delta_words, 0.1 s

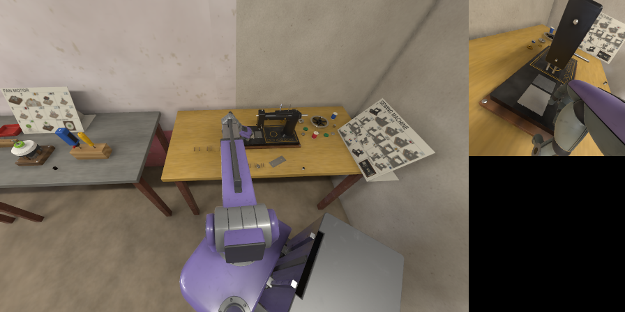R 64 811 771, -8 96 25, 100 7 6, 37, tips 15 10 115, 15 86 116, 7 37 87, -8 31 78, -18 32 70. Base. Head -55 53. Camera 1669, 0 80 60, 100 0 0

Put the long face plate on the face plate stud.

R right 3 up 12 near 18 tipnear 2 ccw 7 close 1t500500500i500500500m500500500r500500499l500500500 B500500500
